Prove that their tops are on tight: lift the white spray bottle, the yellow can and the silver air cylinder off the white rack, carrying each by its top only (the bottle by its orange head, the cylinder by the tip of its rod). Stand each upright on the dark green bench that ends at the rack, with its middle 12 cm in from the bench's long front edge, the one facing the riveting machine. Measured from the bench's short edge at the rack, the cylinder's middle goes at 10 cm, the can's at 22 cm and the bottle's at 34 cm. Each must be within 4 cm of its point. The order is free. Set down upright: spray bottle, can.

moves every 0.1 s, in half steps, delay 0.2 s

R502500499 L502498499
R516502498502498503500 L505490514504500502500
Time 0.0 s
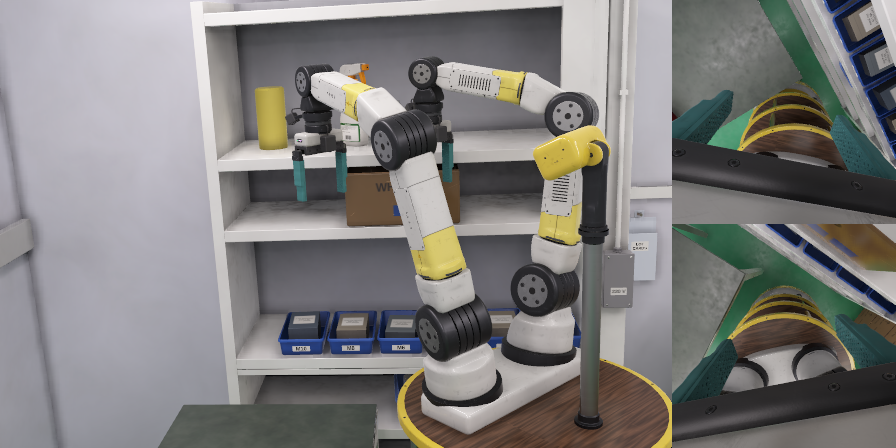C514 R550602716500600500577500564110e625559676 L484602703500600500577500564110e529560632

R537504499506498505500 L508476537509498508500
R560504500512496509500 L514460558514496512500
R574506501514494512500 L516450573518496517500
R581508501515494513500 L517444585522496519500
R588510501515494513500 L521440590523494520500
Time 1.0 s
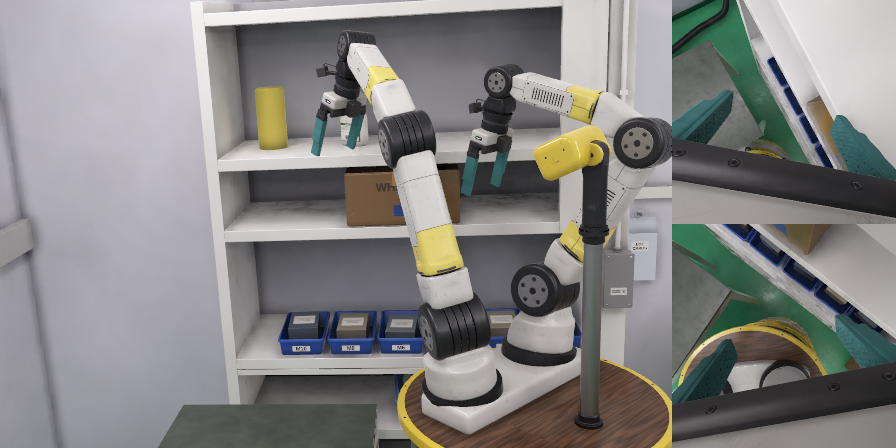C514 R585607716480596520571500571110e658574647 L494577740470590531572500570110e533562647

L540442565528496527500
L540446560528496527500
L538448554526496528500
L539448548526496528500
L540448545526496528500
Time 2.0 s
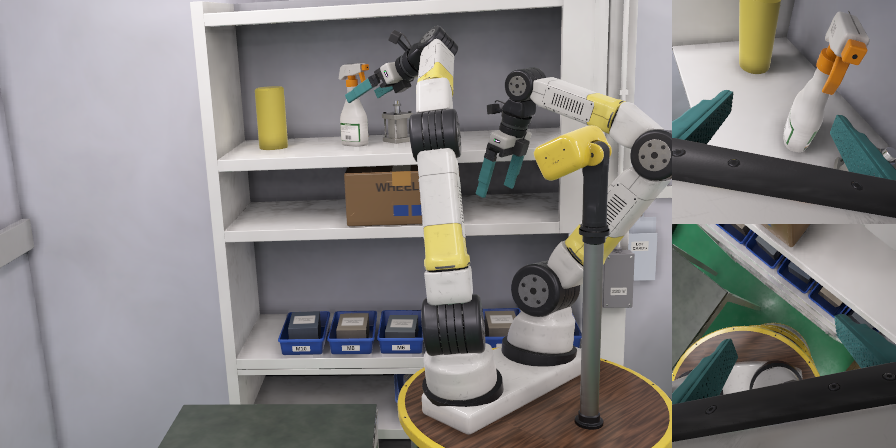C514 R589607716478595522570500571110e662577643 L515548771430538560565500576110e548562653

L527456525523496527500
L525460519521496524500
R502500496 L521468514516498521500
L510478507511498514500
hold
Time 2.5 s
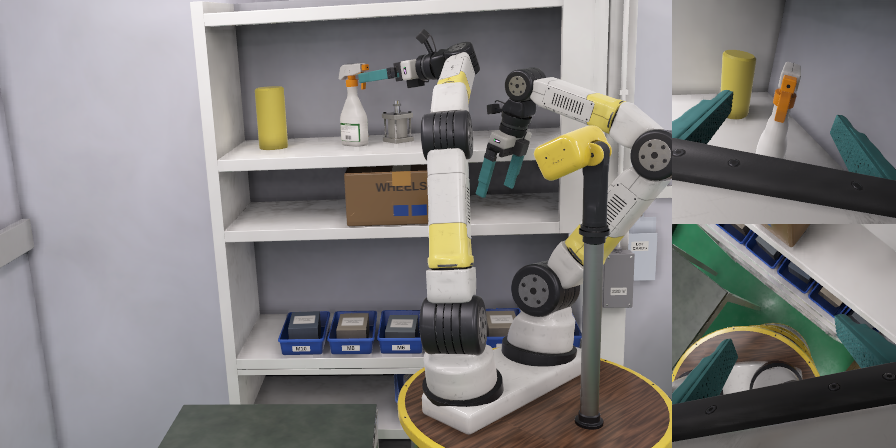C514 R590608716478595522570500571110e662577643 L522537778422509562563500578110e554564657

hold
L499498496
hold
R499498496
R500496493
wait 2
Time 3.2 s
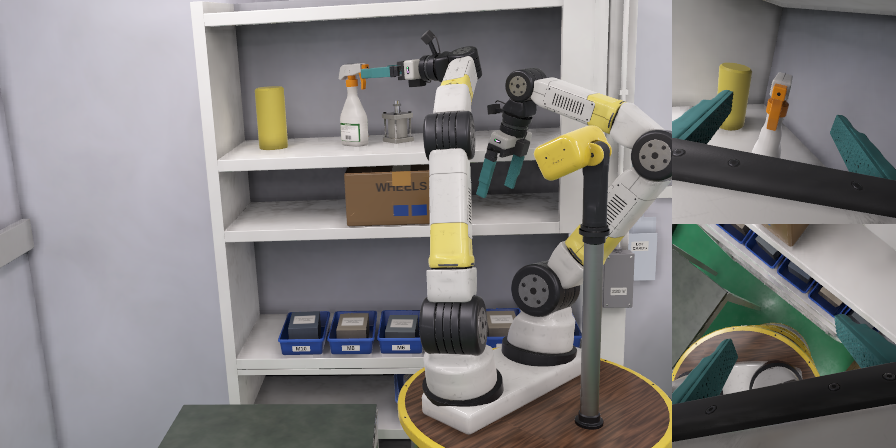C514 R590607715478595522570500571110e662577643 L522536779422505562562500578110e555564657

L496498498
L477498510
L457498526
L441498538501502502500
L436498541
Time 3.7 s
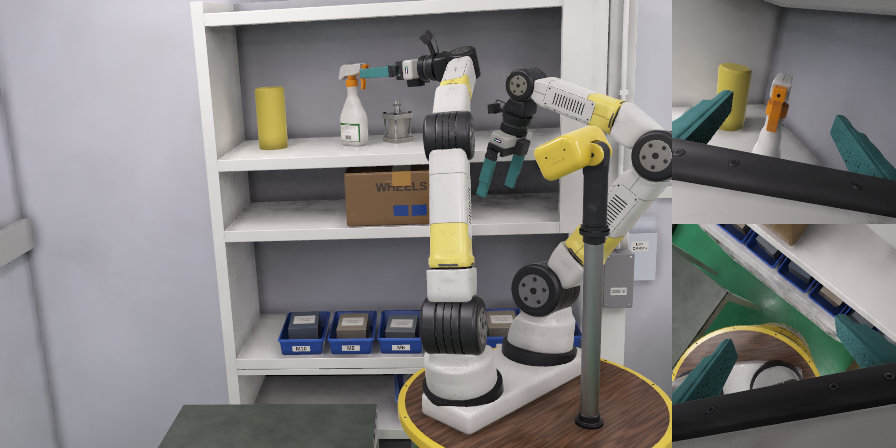C514 R590607715478595522570500571110e662577643 L517536782422506562562500578110e554565660

L441500538
L449500532
L459498526
L472498519
L485500507
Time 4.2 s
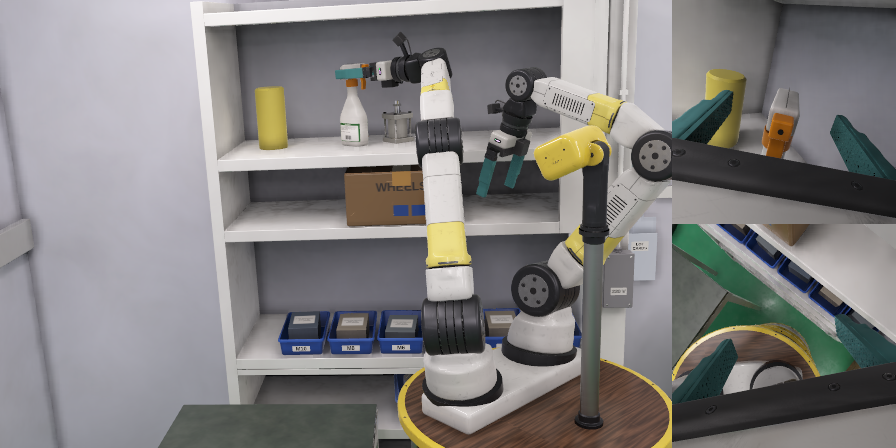C514 R590607715478595522570500571110e662578643 L503536793422505563563500578110e550570671

L496498498
hold
L499498496501500502460
L499498496501500502460
L499498496500500500460
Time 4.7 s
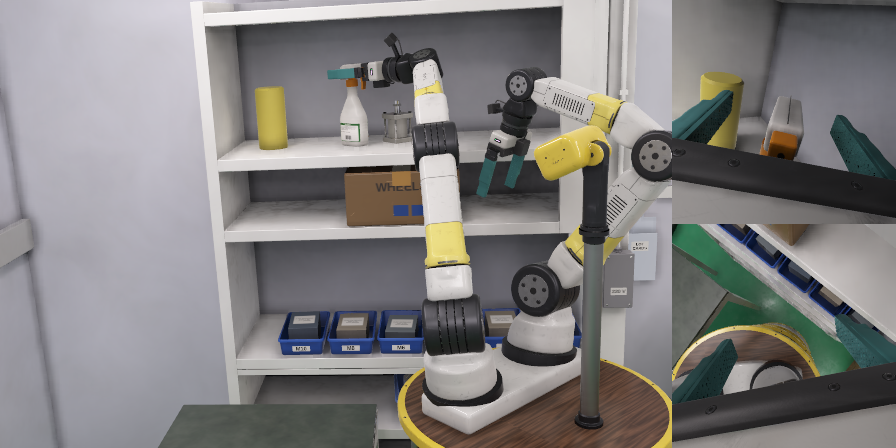C514 R590607715478595522570500571110e662578643 L500536795422505563563500578110e549571673

hold
hold
L501498494500500500460
L501498494500500500460
L499498496502500499460
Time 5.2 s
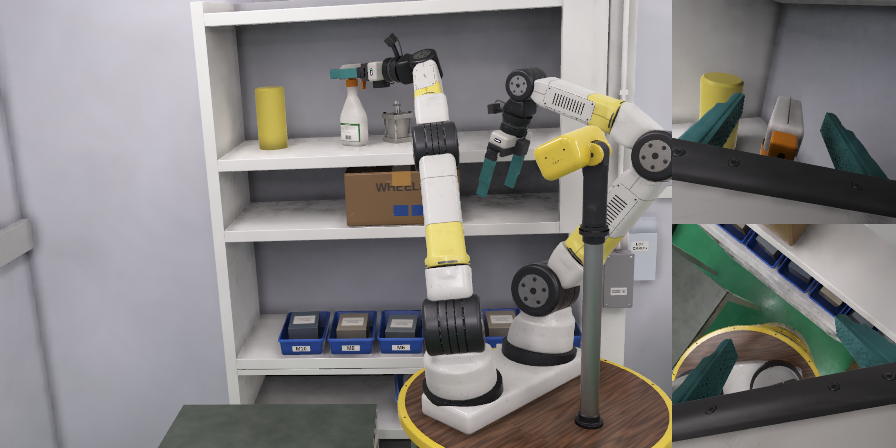C514 R590607715478595522570500571110e662578643 L500536795422504563563500578065e549571673

L499498496502500499463
hold
hold
L502490493
L506482491
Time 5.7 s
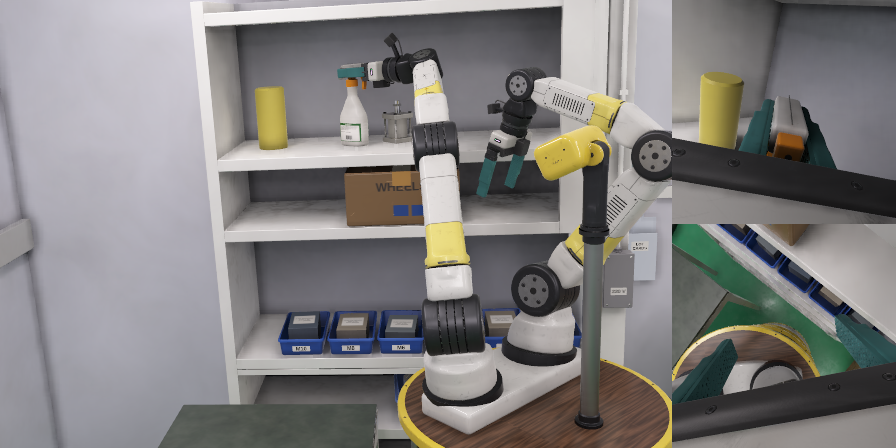C514 R590607715478595522570500571110e662578643 L500536795422505563563500578024e549571673

L507472490
L507472490
L504480492
hold
hold
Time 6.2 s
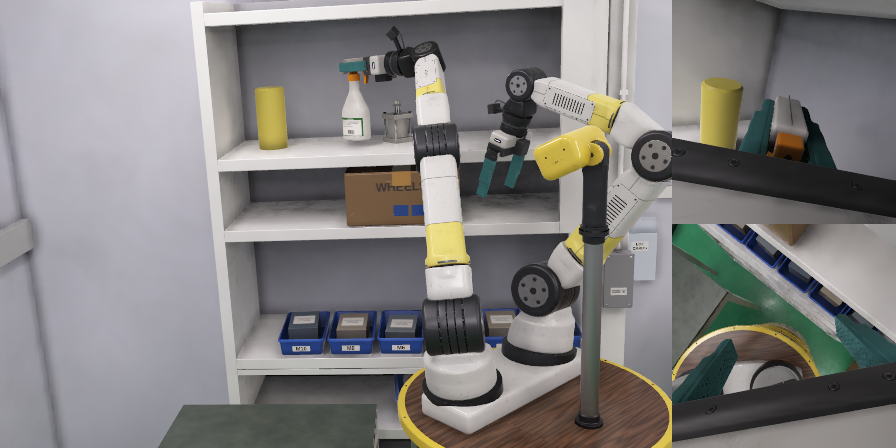C514 R590607715478595522570500571110e662578643 L502532794422505563563500578024e550573675

hold
hold
L500494493
L500494490
L500494490
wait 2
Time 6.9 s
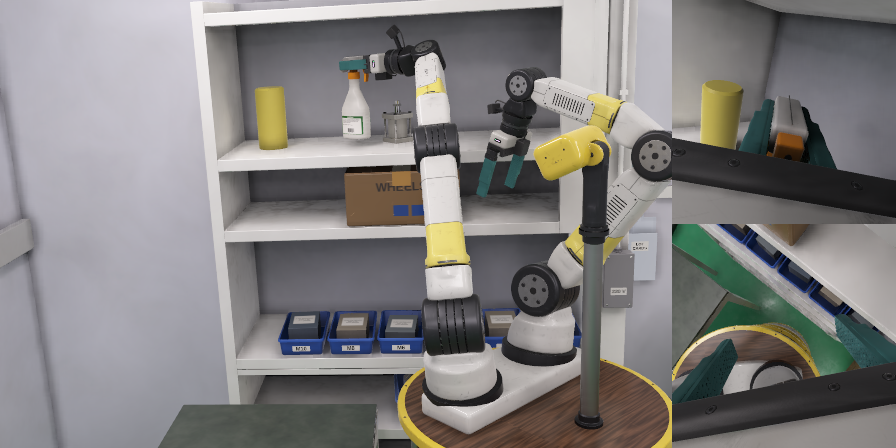C514 R590607715478595522570500571110e662578643 L502531793422505563563500578024e550572675

hold
L490490467500494500500
L480484440500488500500
R499498496 L473478418500482500500
L468478406500478500500
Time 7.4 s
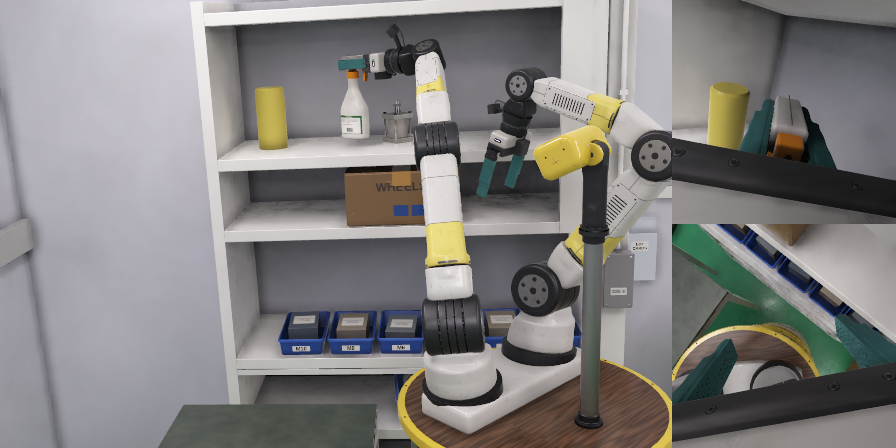C514 R590607715478595522570500571110e662578643 L500529787419504559559500581024e550570670

L464482397500474500500
L462486391502472499500
L461492389502472499500
L460498387502470499500
L459506390502470499500
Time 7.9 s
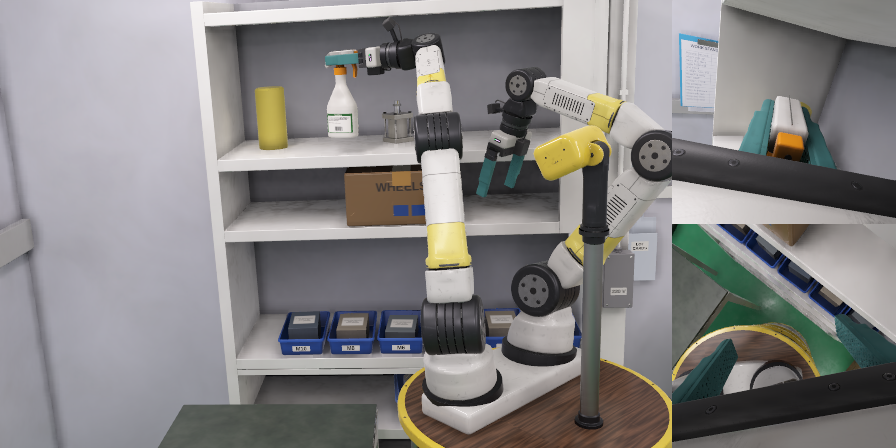C514 R590607715478595522570500571110e662577643 L490526760408504538538500592024e548563655

L460516392500470500500
L460528395500470500500
L458540399500470497500
L459550406500472497500
L458558412502472499500
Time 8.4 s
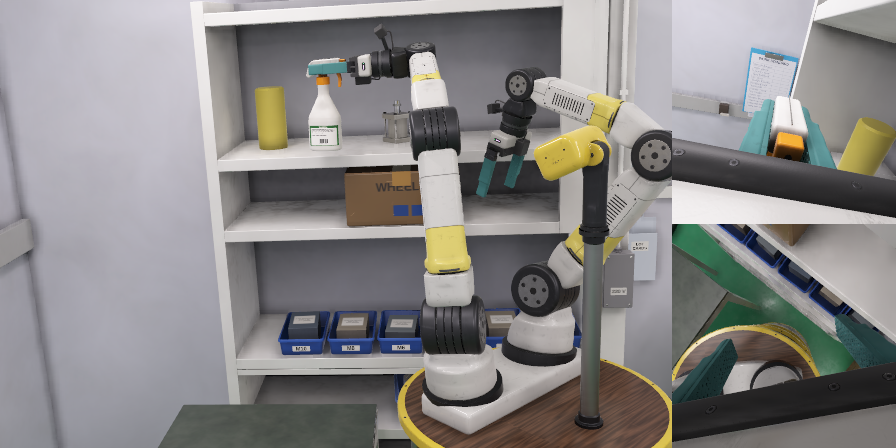C514 R589607715478595522570500571110e662577643 L478532731401504512512500599024e544559640

L460566417502472499500
L462570423500472497500
L463574428500474497500
L465578431500474500500
L468580431500474500500
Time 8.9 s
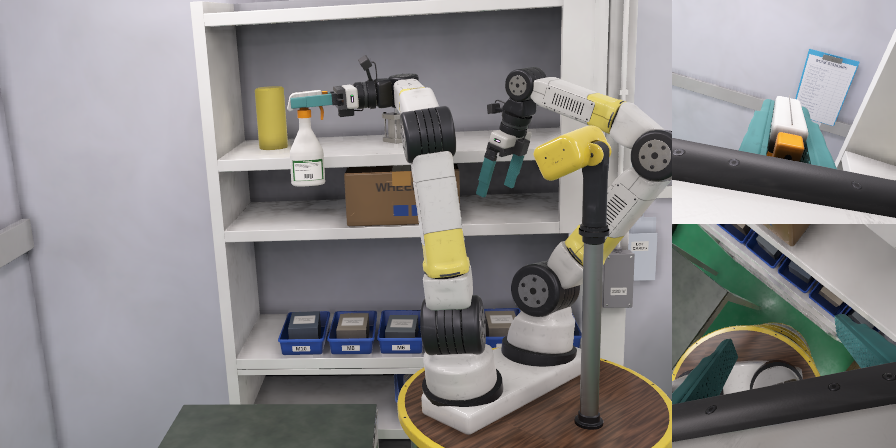C514 R589607715478595522570500571110e662577643 L466551709401504486486500599024e540558631

L472582436500474497500
L474584437500474497500
L477584437500474497500
L480586437502474499500
L484586437502472499500
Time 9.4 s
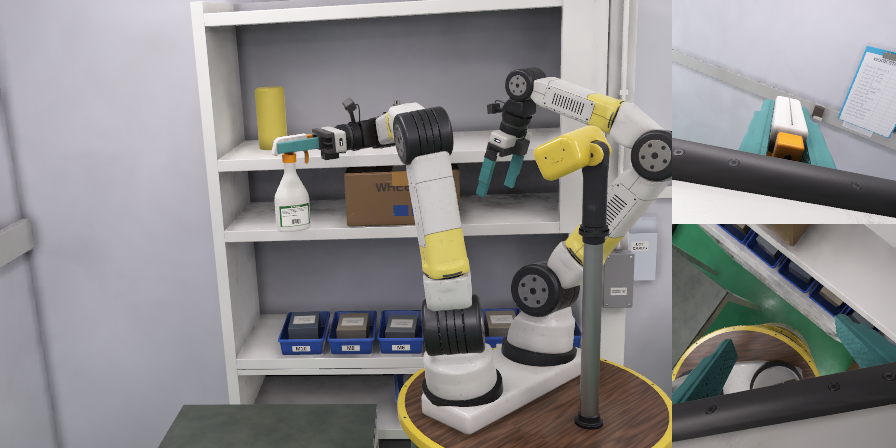C514 R589607715478595522570500571110e662577643 L458575692407504462462500593024e538559632

L488586438499472498500
L493588438499470498500
L494588436502470499500
L499586436502470499500
L503586435502468499500
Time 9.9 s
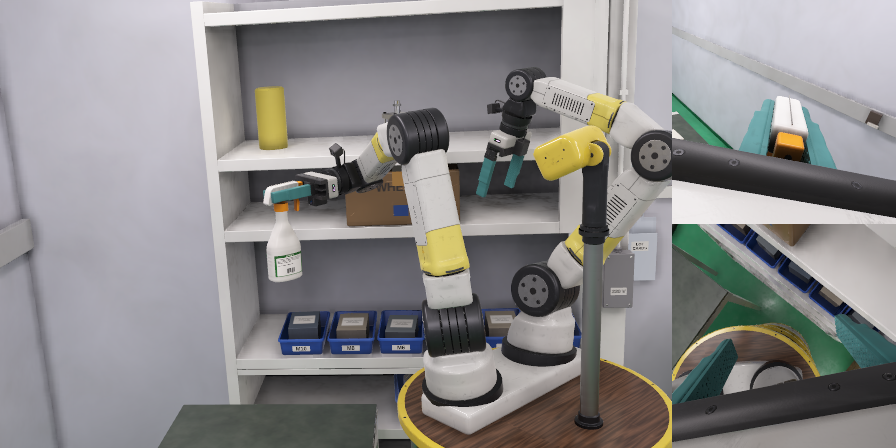C514 R589607715478595522570500571110e662577643 L454601675421504439439500579024e536560642

L509586436502468499500
L512586436502466499500
L515586433502466499500
L519586433502466499500
L523584435500464497500
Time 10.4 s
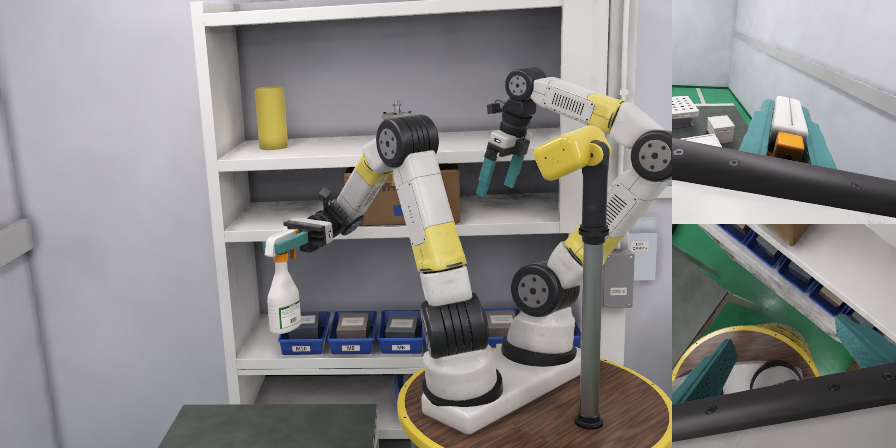C514 R589607715478595522570500571110e662578643 L456626657444504417417499556024e531566657

L526582435500464500500
L529582435500464500500
L532580436502464499500
L536580438503464500500
L537582439503464500500
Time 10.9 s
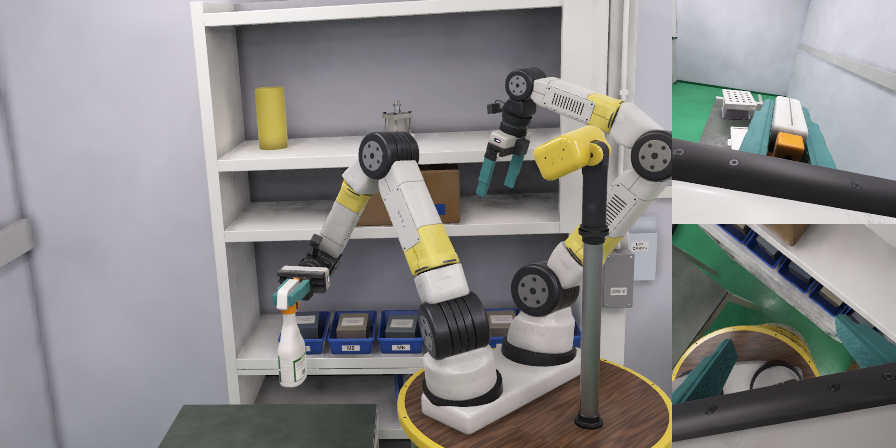C514 R589607715478595522570500571110e662578643 L463650639476504403403500524024e521576673

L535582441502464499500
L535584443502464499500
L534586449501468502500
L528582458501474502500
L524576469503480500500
